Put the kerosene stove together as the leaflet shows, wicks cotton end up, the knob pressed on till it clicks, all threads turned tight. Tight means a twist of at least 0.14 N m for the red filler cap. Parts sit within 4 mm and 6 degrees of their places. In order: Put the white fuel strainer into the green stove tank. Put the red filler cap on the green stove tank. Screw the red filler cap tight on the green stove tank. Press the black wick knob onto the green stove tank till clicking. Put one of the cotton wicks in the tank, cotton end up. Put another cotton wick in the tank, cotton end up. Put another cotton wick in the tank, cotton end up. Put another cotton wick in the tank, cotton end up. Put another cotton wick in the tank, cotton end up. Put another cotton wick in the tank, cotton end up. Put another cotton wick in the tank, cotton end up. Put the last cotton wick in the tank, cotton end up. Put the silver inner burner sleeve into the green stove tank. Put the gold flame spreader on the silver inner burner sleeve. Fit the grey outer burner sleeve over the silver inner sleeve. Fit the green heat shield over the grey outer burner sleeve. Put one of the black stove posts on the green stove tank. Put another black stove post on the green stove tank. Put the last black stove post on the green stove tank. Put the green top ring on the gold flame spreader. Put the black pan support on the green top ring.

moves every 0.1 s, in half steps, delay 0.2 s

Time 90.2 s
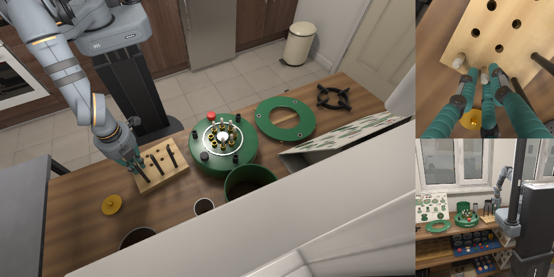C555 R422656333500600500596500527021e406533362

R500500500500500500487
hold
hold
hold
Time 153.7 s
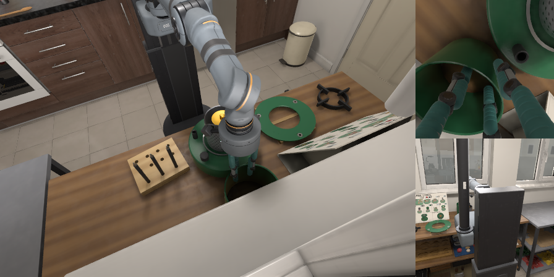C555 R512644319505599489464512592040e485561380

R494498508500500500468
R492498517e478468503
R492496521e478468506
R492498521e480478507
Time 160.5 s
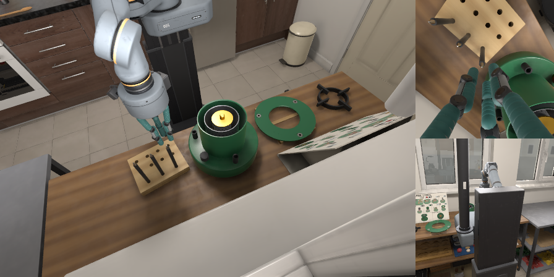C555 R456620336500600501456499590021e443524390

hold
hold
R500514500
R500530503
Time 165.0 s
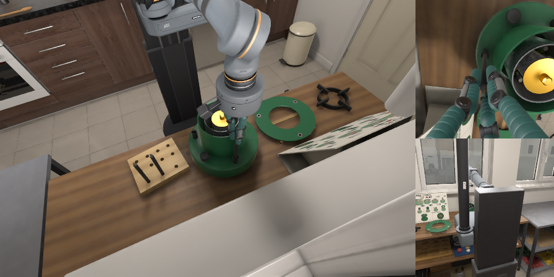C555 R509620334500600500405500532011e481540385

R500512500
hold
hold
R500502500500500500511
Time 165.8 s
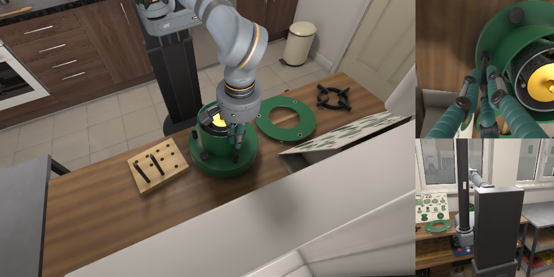C555 R509625334500600500405500532012e481542385

hold
R500480500
R500446500
R497414500500502500500
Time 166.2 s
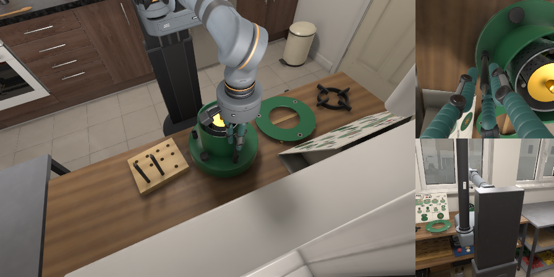C555 R509625334500600500405500532022e481542385

R494398501500508500500
R471422499500518500500
R431472496502530501500e449472502
R399512492502536501500e424480498
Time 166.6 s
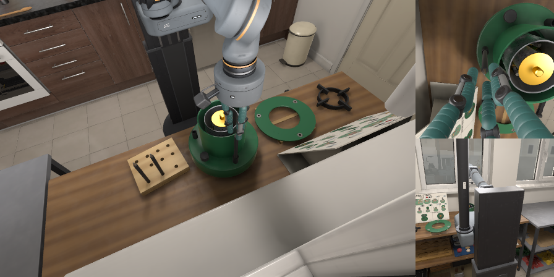C555 R509609334501600499406501534022e481534386

R387526491503538500500e417484498
R393528493501538498500e420488498
R396530495500538500500
R395530494500538500500
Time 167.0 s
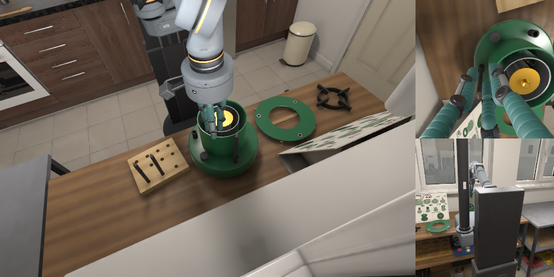C555 R490608332500600500417500556022e467529386

R393528493500540500500
R393530493500538500500
R396530493500538500500
R402528492500536500500
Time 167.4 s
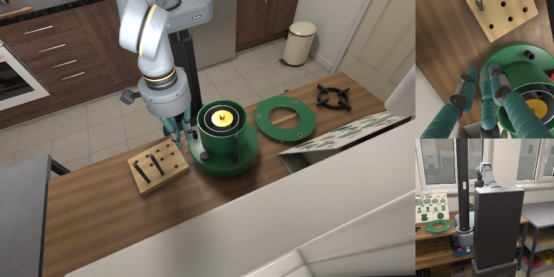C555 R468614331500600500437500578022e452527386

R415524494500530500500
R441516496500520500500
R474506498500510500500
hold
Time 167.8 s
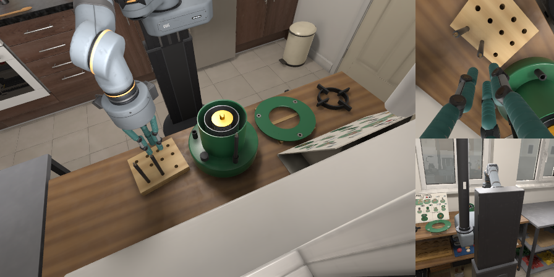C555 R447620329500600500459500591022e439528385

hold
hold
R500512500
R502528501502498501500
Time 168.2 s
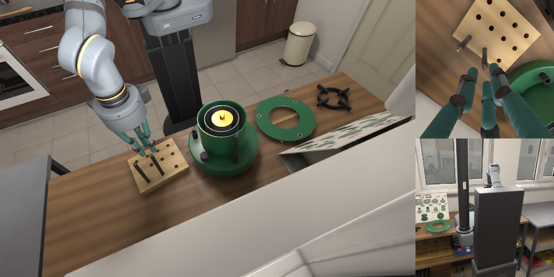C555 R444621329500600500464500593022e437529385

R502554501
R501572498
R498572499
R498558499
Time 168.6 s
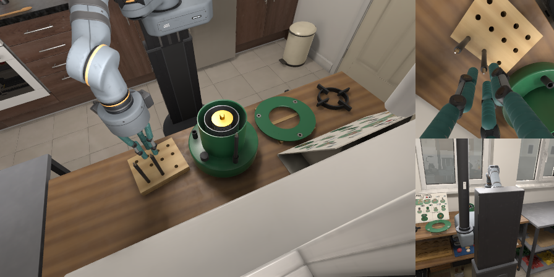C555 R444627329500600501463499593022e437532384

R500532500
hold
hold
R500500500
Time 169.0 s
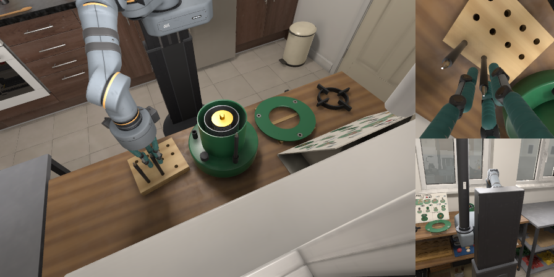C555 R444639329500600501463499593022e437539381

R500500500500500500486
hold
R500500500
hold
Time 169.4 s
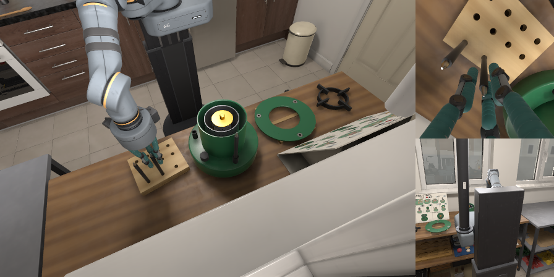C555 R444639329500600500463499593020e437539381

hold
hold
R500494500
R500464500e496482512
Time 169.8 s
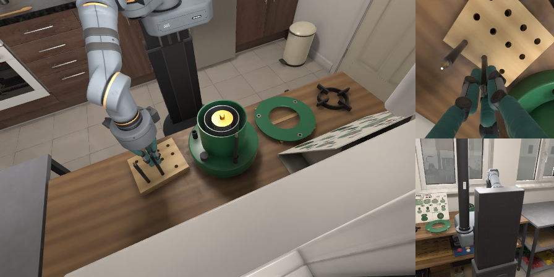C555 R444639329500600500463499593011e437539381

R500428500500502500500e497460518
R500402500500510500500e499452519
R500392503500518500500
R503390502500522500500
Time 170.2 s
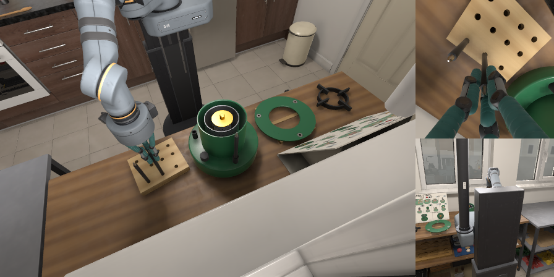C555 R444634329500600500463500593011e437534383

R510392507502522501500
R530404520502522501500
R553418536502522501500
R572444551502522501500
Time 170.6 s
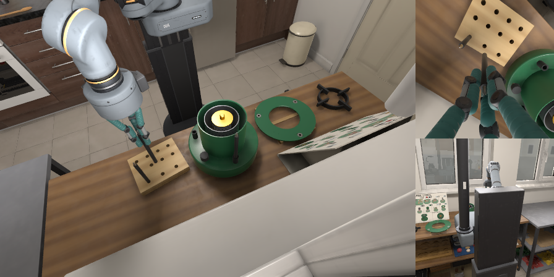C555 R444608330500600499477501597011e438523388

R586466559503522500500
R591478562503522500500
R591478562501522498500
R592478563501522498500e536478539
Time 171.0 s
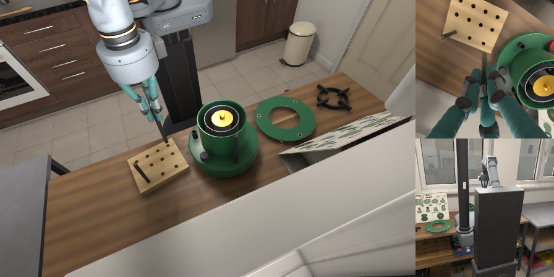C555 R456596338499600499492501600011e445513396

R592480563501522498500
R589480561501522498500
R589480561503520500500
R591480562503520500500
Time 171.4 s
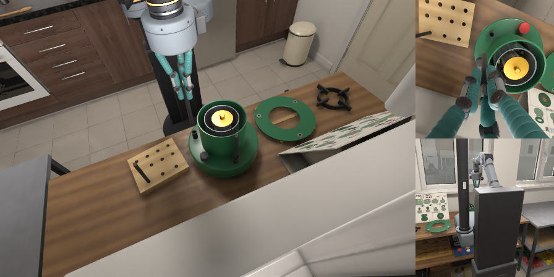C555 R478591353499600499510501599011e453507405

R591480562500522500500
R590480564500522500500
R588488560501522498500
R576522552501520498500
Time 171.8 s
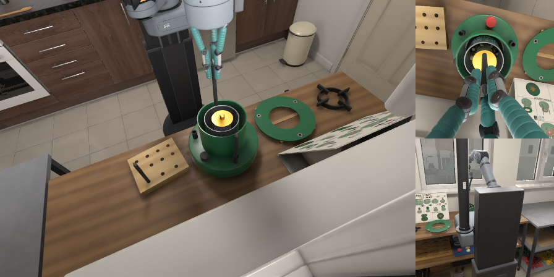C555 R498586366499600500526501596011e462503412

R559560538501520498500
R532588521501522498500
R511600506501522498500e514536485
R498596499500518497500e505538484
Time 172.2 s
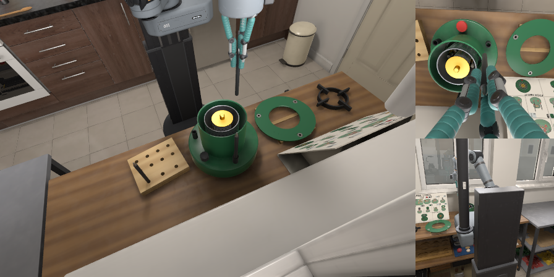C555 R513589377499600500539501592011e472504416

R497578498500514497500
R498542499500508497500
R498514499
hold
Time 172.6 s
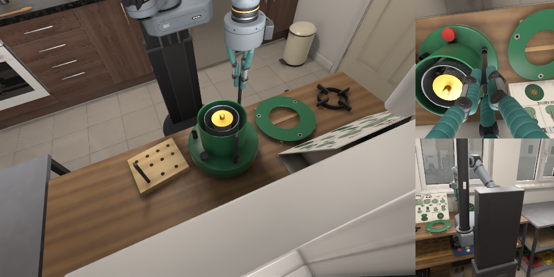C555 R515610378499600500554500584011e475512413

hold
hold
R500500500
R500506500
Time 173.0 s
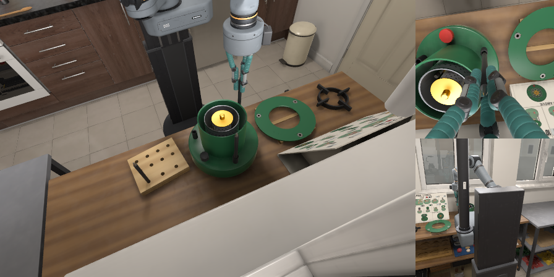C555 R515612378500600500555500584011e475512413

R498518499
R498530499
R498536499
R500536500
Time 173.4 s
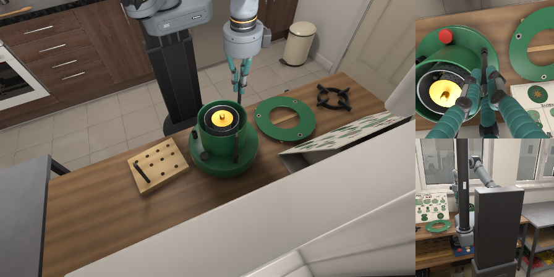C555 R515615378500600500554500584011e475513412

R500532500
R500530500
R500524500
R500518500
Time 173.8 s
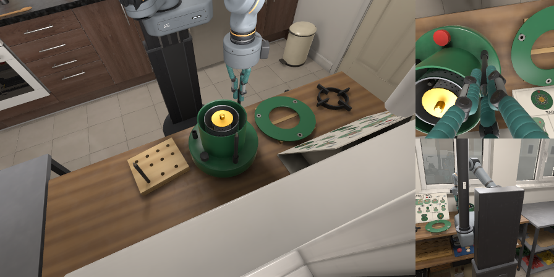C555 R515622378500600500555500584011e477517410

hold
hold
hold
R500506500500502500511
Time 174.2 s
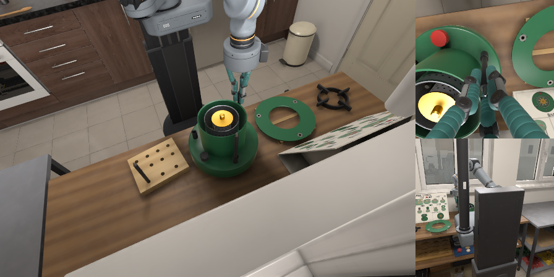C555 R515625378500600500554500584011e478518410

hold
R500504500
hold
R499480502
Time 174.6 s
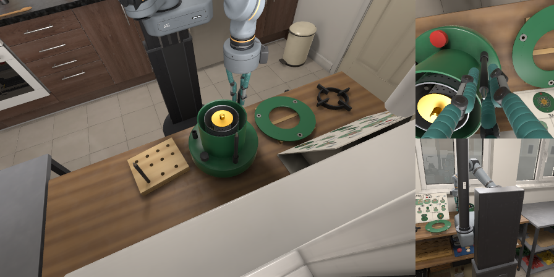C555 R515626378500600500555500583022e478518410

R500446500
R498416499
R498400499
R480418487
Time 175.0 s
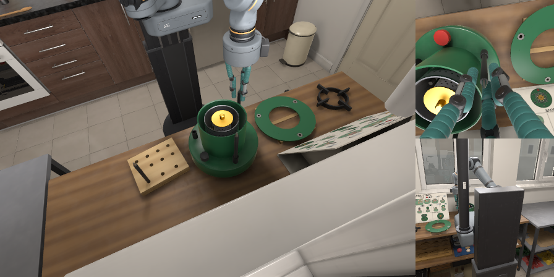C555 R515620378500600500555500583022e477516411

R445462464
R417498444
R408514437
R411520439
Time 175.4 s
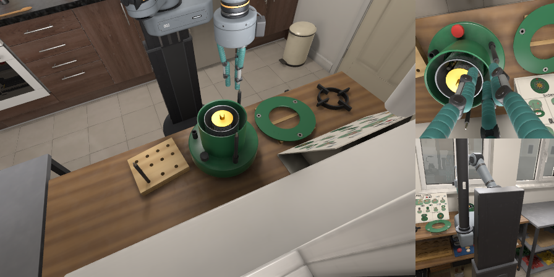C555 R508605373500600500555500583022e470508413

R413520443500500503500e455516469
R411518442e454520468
R410518441
R409520438
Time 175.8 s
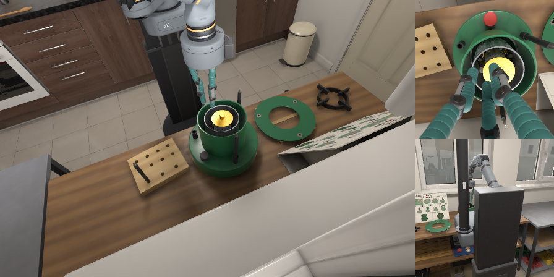C555 R488608360500600500555500584022e460510406

R411520439
R412520440
R412518440
R411518442
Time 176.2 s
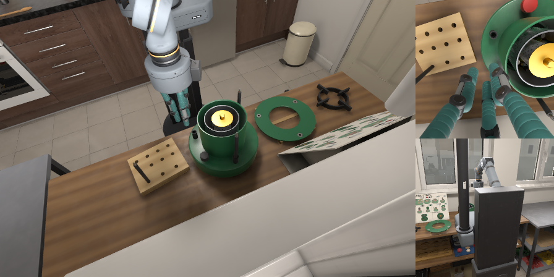C555 R471612349500600501555499583022e450515398

R411518442
R412520440
R411520439
R417518444
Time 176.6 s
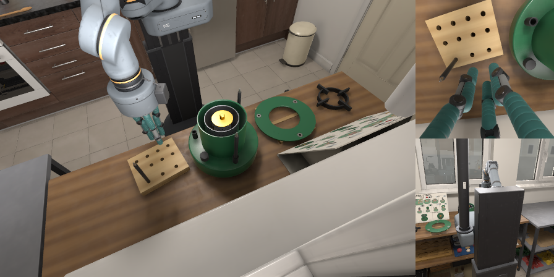C555 R449617335500600501555499584022e441522390

R430514453
R454510468
R479504485
hold
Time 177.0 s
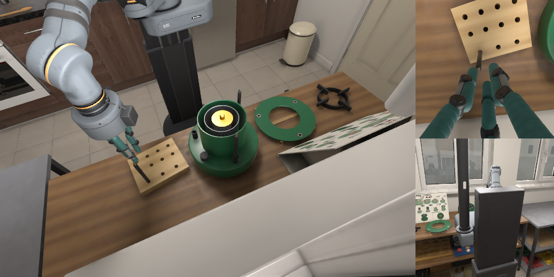C555 R433620324500600501555499583022e433533381

hold
R500500500
R498508499
R500518497
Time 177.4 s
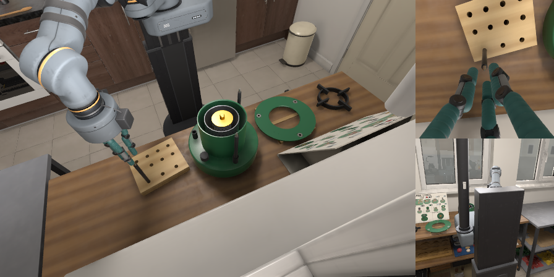C555 R432621323500600500555500583022e432535380

R501540498
R501564498497500500500e492536494
R501574498e492542494
R498566499e496536492
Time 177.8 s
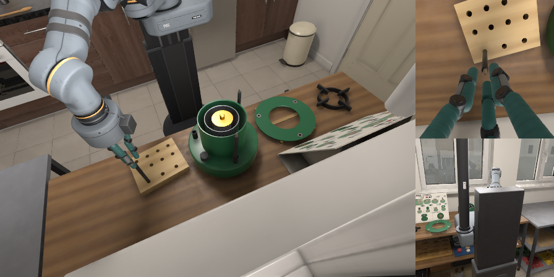C555 R432627322500600500555500584022e432537379

R501546498e500522493
R500522500
hold
hold
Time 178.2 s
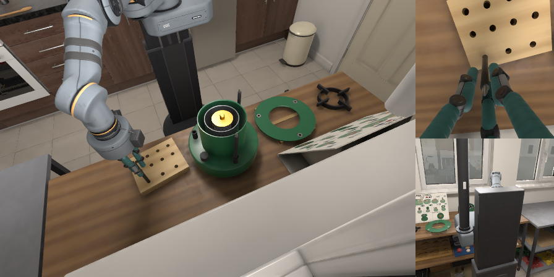C555 R432639322499600500555500583022e432545378

hold
R501500498500500500486
hold
hold
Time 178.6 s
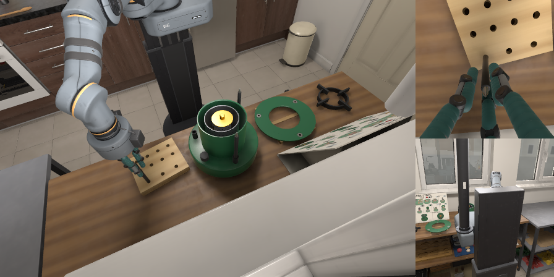C555 R431639322499600499555501583022e431545378

hold
hold
hold
R502484501
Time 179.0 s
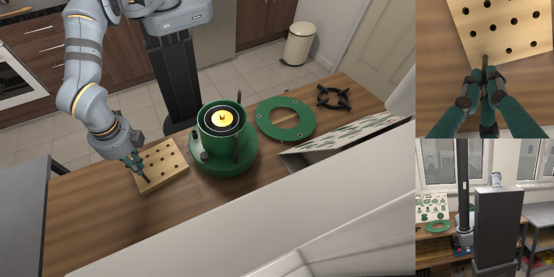C555 R432639322499600499555501583011e431545378

R502454501
R514436515
R537440537
R558454556503504500500
